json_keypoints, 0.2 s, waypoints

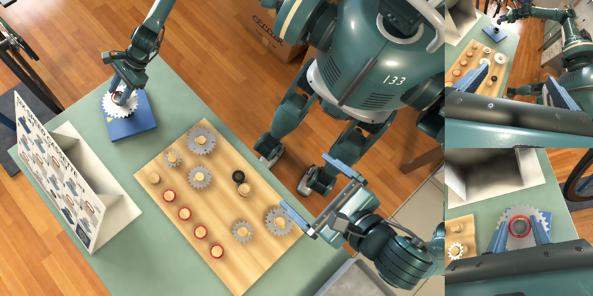R 461 -556 150, 65 -16 -74, -23 -97 1, 42. L 443 33 449, -26 -81 -53, -95 11 30, 110. Base. Camera 665 -16 1084, -27 -18 -95, -61 80 2
{"right": {"points": [383.2, -537.1, 239.4, 468.1, -526.4, 149.8, 454.1, -586.6, 150.6]}, "left": {"points": [473.9, 130.0, 512.1, 381.2, 40.1, 468.0, 504.5, 25.8, 429.4]}, "base": [0.0, 0.0, 0.000]}

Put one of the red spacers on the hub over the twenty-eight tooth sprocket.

{"right": {"points": [382.9, -536.4, 238.5, 466.6, -531.0, 149.0, 455.1, -580.6, 149.7]}, "left": {"points": [473.9, 130.1, 512.3, 381.2, 40.1, 468.2, 504.5, 25.9, 429.6]}}
